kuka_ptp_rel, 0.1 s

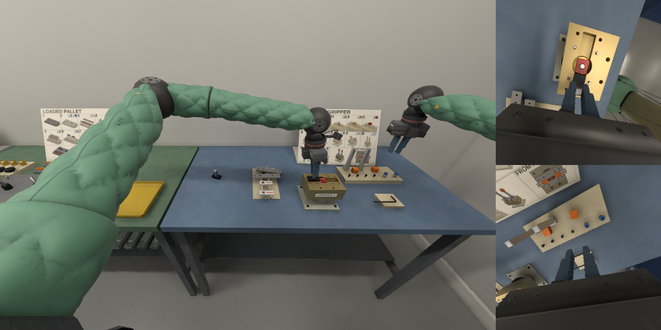R joints 97 53 -91 82 -87 94 -151, 889 -456 181, 0 0 -100, -1 -100 0, 18. L joints 102 21 -101 104 101 -70 3, 705 -121 142, 0 -20 -98, -98 -21 4, 11. Torso joints 619. Base. Camera 151 15 544, 79 19 -58, 23 -97 -1

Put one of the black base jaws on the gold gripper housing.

L: PTP_REL {A1 0.16, A2 0.02, A3 -0.17, A4 0.31, A5 -0.55, A6 0.02, A7 0.36}
L: GRIP(0.0)
